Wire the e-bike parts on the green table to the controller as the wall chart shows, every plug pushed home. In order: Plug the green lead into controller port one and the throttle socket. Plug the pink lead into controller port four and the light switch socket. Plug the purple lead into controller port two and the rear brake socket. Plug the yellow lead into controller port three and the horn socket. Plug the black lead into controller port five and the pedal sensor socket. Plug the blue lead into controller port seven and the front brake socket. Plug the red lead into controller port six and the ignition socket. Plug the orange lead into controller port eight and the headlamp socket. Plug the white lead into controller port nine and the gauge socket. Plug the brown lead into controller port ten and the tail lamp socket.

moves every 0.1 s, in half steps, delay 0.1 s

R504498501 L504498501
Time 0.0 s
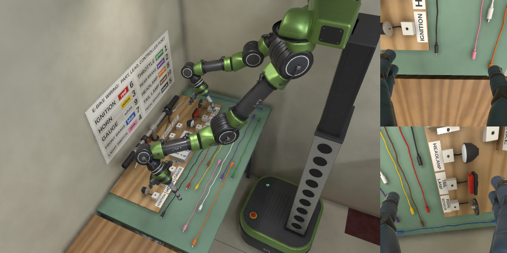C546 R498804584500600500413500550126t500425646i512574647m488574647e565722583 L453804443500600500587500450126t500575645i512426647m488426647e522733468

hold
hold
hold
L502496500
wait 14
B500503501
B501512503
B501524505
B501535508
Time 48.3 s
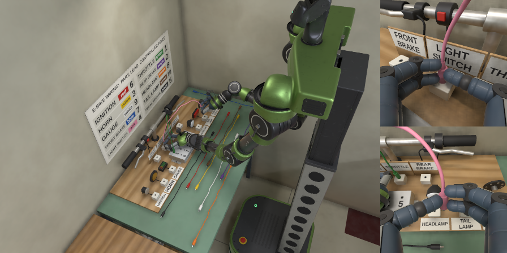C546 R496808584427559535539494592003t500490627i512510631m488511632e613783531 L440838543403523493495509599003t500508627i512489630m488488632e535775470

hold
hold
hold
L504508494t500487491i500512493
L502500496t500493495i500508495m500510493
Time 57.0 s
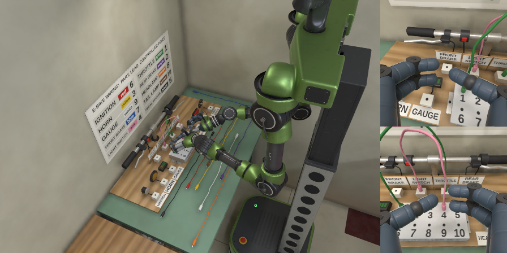C546 R479804548417539540540492591013t500484630i512514631m488514631e618772536 L457804515412542520528513595012t500515630i512486631m488485630e566772430

R502448498e498444500 L502448500e498444502
R502458500e498448500 L502458500e498448502
Re498466500 Le498466502
hold
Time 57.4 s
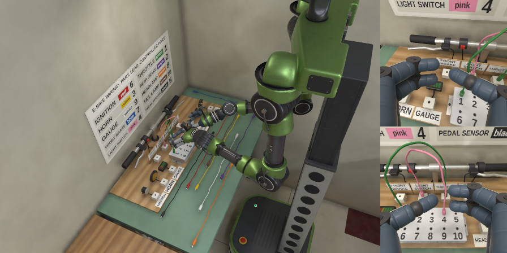C546 R479797548417539540540492591013t500484630i512514631m488514631e618763536 L457796515412542520528513595012t500515630i512486631m488485630e566763430

hold
hold
R504496500500498498500 L504498496498502498500
R520498499501492488500 L523498489488510497500
R540498501504486474500 L543500479478518493500
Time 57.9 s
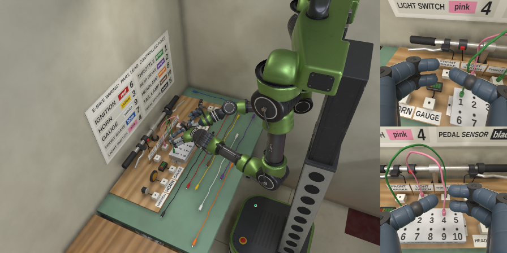C546 R479796548417539540540492591013t500484630i512514631m488514631e618761536 L457796515412542521528513595012t500515630i512486631m488485630e566761430

R561500508506480466500 L560504472469526492500
R573504515507478459500 L566508470465530490500
R580508523507476459500 L568512470465532488500
R584512529509476459500 L566516472463532488500
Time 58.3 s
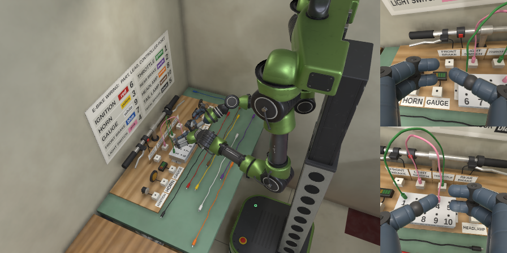C546 R487797548421551533529484594012t500484630i512514631m488514631e622760534 L465797511416549525541525588012t500515630i512486631m488485630e570760427

R588516537510474461500 L566520472463530488500
R595520544512474463500 L568524474463530488500
R601524552512472463500 L568528474465530488500
R606528558514472463500 L568530474465530488500
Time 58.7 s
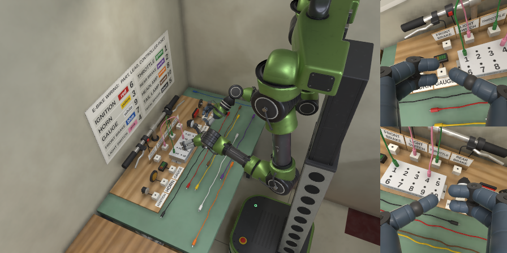C546 R501799554429566525510474596012t500484630i512514631m488514631e625759530 L476800507425560527557539572012t500515630i512486631m488485630e574759423

R608530563514470465500 L568532474465532488500
R608534565514470467500 L568536474463532490500
R609538569514472469500 L567538476463532490500
R607540569516472469500 L565542476463530488500
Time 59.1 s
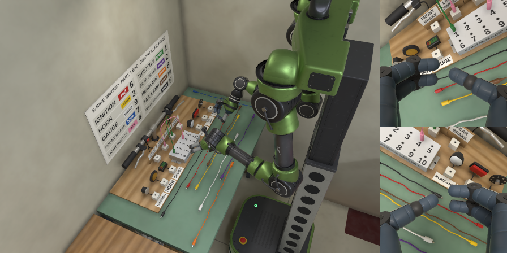C546 R519804564439577519488467594012t500484630i512514631m488514631e625759525 L488806503434570527571547552012t500515630i512486631m488485630e576758421

R607542571516472469500 L563542478465530488500
R605544574516472471500 L561544478465530488500
R603546574516472471500 L559546480463530488500
R601548574518472471500 L557548480463530488500
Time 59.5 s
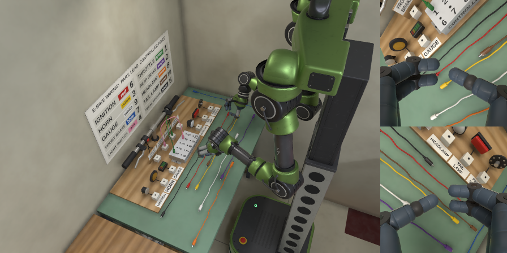C546 R535811574448584517470463588012t500484630i512514631m488514631e621759521 L497812499441577524580551531012t500515630i512486631m488485630e576758419

R601550574520472471500 L553548483463530488500
R599552574520470471500 L551548483463532488500
R595554570522470471500 L547548485465532488500
R590556566522470469500 L545550485465532488500
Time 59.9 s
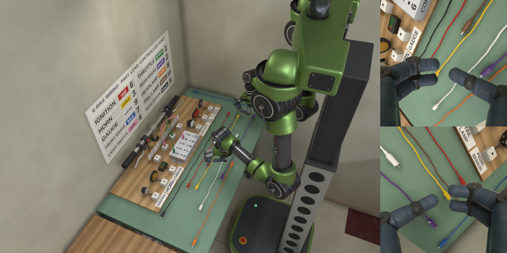C546 R553820587460590519448461576012t500484630i512514631m488514631e617759520 L507821496451586515587549503012t500515630i512486631m488485630e572759419

R582558561522470469500 L541550487465530488500
R574556556522470467500 L537550490463530488500
R563556546524470466500 L531548490463530488500
R552554537524470466500 L528548492463532488500
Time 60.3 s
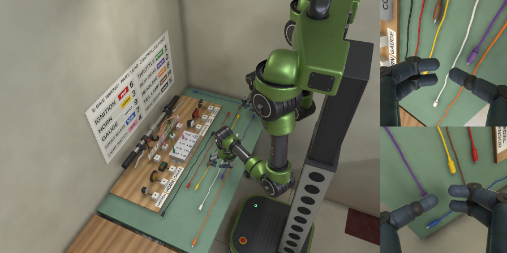C546 R566828597470593523432463563012t500484630i512514631m488514631e614760522 L514829493458590507588543480012t500515630i512486631m488485630e568760422

R540552526522470467500 L522546493465532490500
R529548514520472469500 L518544495467530490500
R516532507515480477500 L512530495476520494500
hold
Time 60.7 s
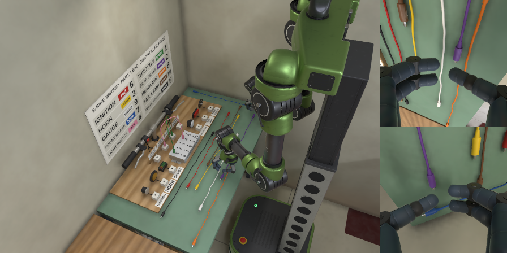C546 R575837603484594530416470546012t500484630i512514631m488514631e614760523 L518837492463593495585532457012t500515630i512486631m488485630e563761429

hold
hold
R502500498
hold
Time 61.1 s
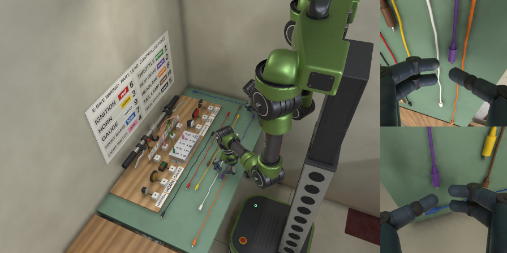C546 R577840604489593534411475539012t500484630i512514631m488514631e614760523 L519840491465593490582525449012t500515630i512486631m488485630e561761431

R500512494502500494500 L504512502496498496500
R497534484505502486500 L508534505485494489500
R495548482505502480500 L508548507481490483500
R495548486501504480500 L506548506483490483500
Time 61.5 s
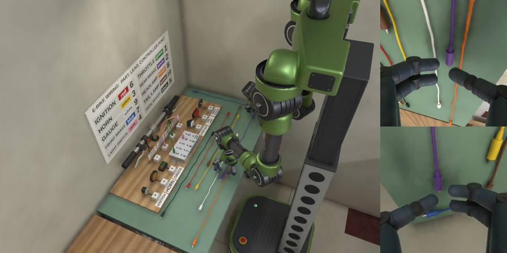C546 R576843602493593535411479539012t500484630i512514631m488514631e614760524 L520843492468594485584521449012t500515630i512486631m488485630e560762434

R498540494497504486500 L502538502489494487500
R500532498498502492500 L502532500
R502524496 L502522498
hold
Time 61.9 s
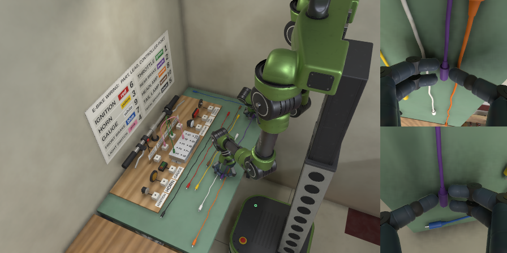C546 R576850601502594535410486541012t500485630i512514631m488514631e612761529 L520850492475594478587511451012t500515630i512486631m488485630e556761442

L502506498
R500506498 Li500499500
Lt500502501
Rt500498502
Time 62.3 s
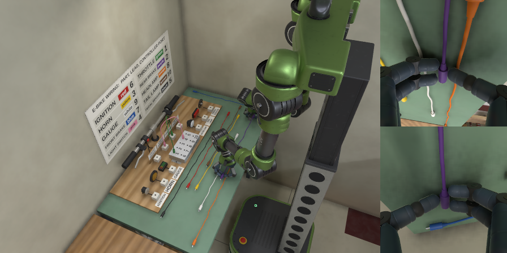C546 R576851601502594535410486541011t500486628i512514630m488514631e611761530 L521850492476594478587511451011t500514628i512486630m488485630e555761443

Rt500502501i500496500m500496500 Lt500498501i500504500m500504500
Rt500504501i500495500m500495500 Lt500497501m500505500
Rm500495500 Li500504500
Rt500498501i500498501m500499500 Lt500502501i500504500m500505500
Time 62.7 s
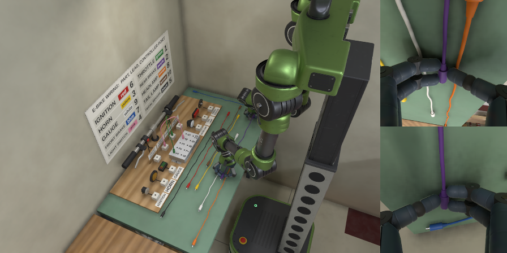C546 R576851601502594535410486541007t500488628i512512630m488512631e611761530 L521850492476595478587511451008t500513628i512488630m488488630e555761443

Rt500504497i500496498m500495496 Lt500498499i500502499m500503498
Rt500511492i500491495m500489493 Lt500491495i500507497m500507496
Rt500516489i500487493m500486492 Lt500485491i500510494m500511493
Rm500486492 Lt500484489i500511493m500512492
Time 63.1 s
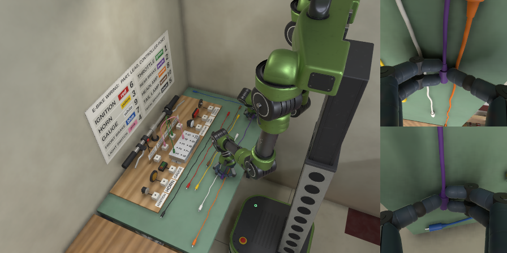C546 R576851601501594535410486541003t500490627i512511629m488511631e611761530 L521851492476595478587511451004t500511627i512490629m488490631e555761443

Ri500488494 Lt500486491i500511494m500513492
Rt500513492
L502500498
R504492496502498504500 L502492498500500504500
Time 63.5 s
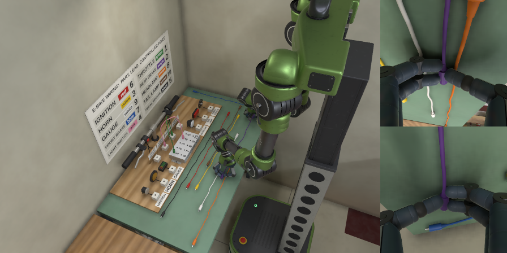C546 R576851601501594535410486541003t500491626i512511629m488511631e611761530 L521851492475594478587511451003t500510626i512490629m488489631e555761443

R504480496502498508500 L502478500504500508500
R497460488499506516500 L500458504513492511500t500489493i500511494m500512492
R487444481496514524500t500510494i500490495m500488493 L498442506521480515500t500492496i500508496m500510494
R476436471490522529500t500509496i500491496m500489494 L493432512529472514500
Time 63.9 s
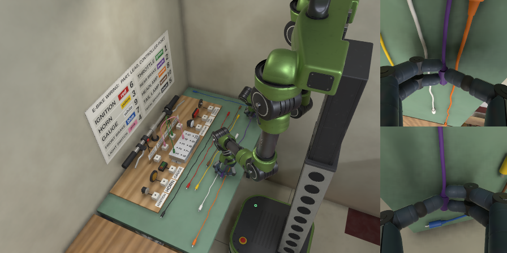C546 R576847601497594535411481542003t500491626i512511630m488511631e613761527 L520847493472594481587517453003t500510626i512490630m488489631e557762440

R466434468488524533500 L489428515531468514500t500491495i500509495
R460434468486524533500t500509495i500491495m500489493 L483428519531466514500
R456434469486524533500t500511493i500489494m500487492 L479430523531466514500
R450434467484522531500t500513491i500487492m500486491 L476430528531466514500t500491496
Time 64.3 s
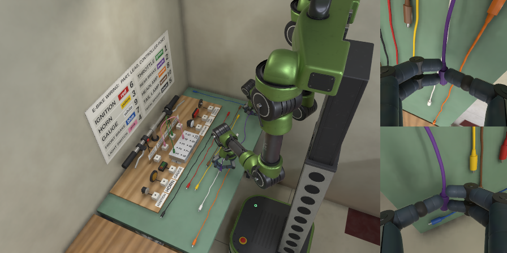C546 R570837595484594530422469555003t500491627i512511631m488511632e616760522 L518835496467594492592530474003t500510626i512490630m488489631e561761432

R446434467484522531500m500485491 L474432530533466514500
R442436466484522533500 L470432530533466514500
R438436466484522533500 L466434532533466514500
R434438466482522533500 L464436534531468514500
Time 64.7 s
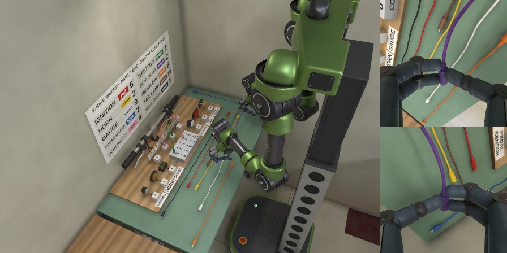C546 R560826590471592525437462567002t500491627i512510631m488511632e618759520 L513824501460592502592540499003t500509627i512490630m488489632e564761427

R430438468482522531500 L462438536531468514500
R426440469480522531500 L458440537533468514500
R422442469480524531500 L456442539533466514500
R418444469480522531500 L456446539533466514500
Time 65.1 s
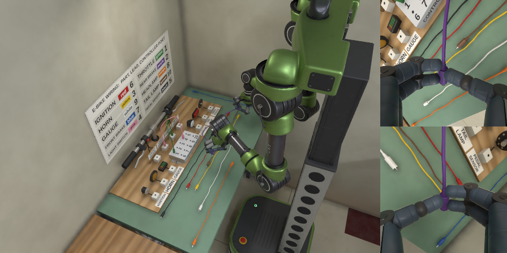C546 R548816585458588521453459578002t500491627i512510631m488511632e618759521 L507813508452587510586544523003t500509627i512490630m488489632e565761426

R416446469480522531500 L454448541533466514500
R414448471478522529500 L452450541533468514500
R412452473476522530500 L448454541531468514500
R408454476476524528500 L448458541531468514500
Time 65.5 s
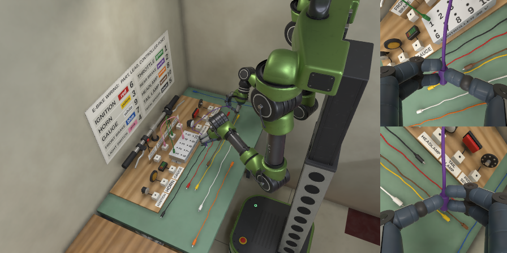C546 R533807580446583517471463588002t500491627i512510631m488511632e618760523 L498805515444581515576544548003t500509627i512490630m488489632e565761427

R406458478476524528500 L448462541531466514500
R407462480476524526500 L448468541533466514500
R407466482473524524500 L446472541533466514500
R409472486473524522500 L446476539533468514500t500490494i500510495m500512493
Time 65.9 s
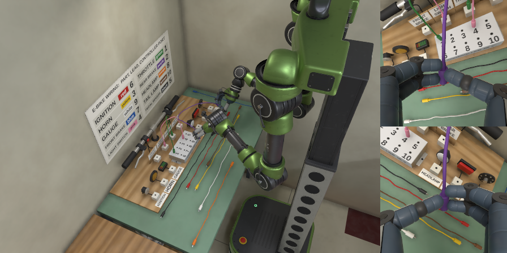C546 R518800576437576514489472595002t500491627i512510631m488511632e615761527 L489799522435574517562539569003t500509627i512490630m488489632e563761429

R407476490471526520500 L446480539533468516500t500488492i500511493m500513491
R409482494471526518500 L446486537533468516500t500487491i500513493m500514491
R412488498471528518500 L444490538531466516500
R416494503471528514500 L446498535531466514500
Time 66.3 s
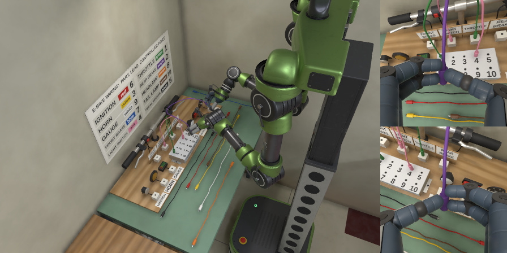C546 R502796575431571512505488599002t500491627i512510631m488511632e610761533 L480796529426565516544529585002t500509627i512490630m488489632e561761432

R424500507473528512500 L450500533531468514500m500515491
R446502507480520507500 L465502522523478511500
hold
Lt500488492i500511493m500514491
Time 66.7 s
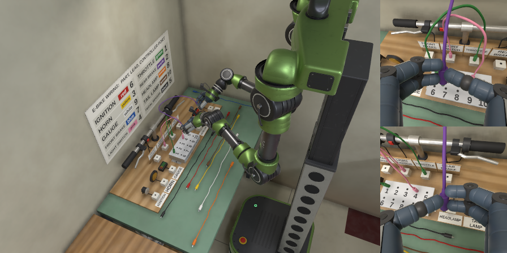C546 R490796576429569512520503598002t500491627i512510631m488511632e605762537 L471796534419558512527518595002t500509627i512491630m488489632e558762437

Rt500510493i500490494m500488492 Lt500491495i500509495m500511493
R502498498t500509495i500491495m500489493
hold
L500500500
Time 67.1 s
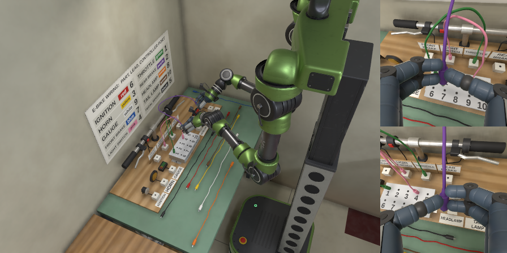C546 R490796576429569512520504598002t500491627i512510631m488511632e604762537 L471796534419557513527517595002t500509627i512491631m488489632e558762437

hold
R502502498 L500502500
R502514498e500516500 L502514498e500516500
R502534498e500534500 L502532498e500534500
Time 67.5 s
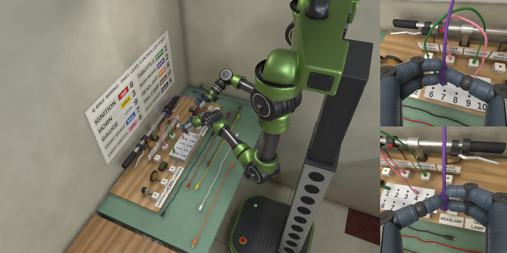C546 R489796576429569512520503598002t500491627i512511631m488511632e604762537 L471796534419557513527517595002t500509627i512491631m488489632e558762437

R502550498e498550500 L502550498e500550500
R502556498e498556500 L502558498e500556500
R500552500e498556500 L502554498e500556500
R502540500e498546500 L502540498e500546500
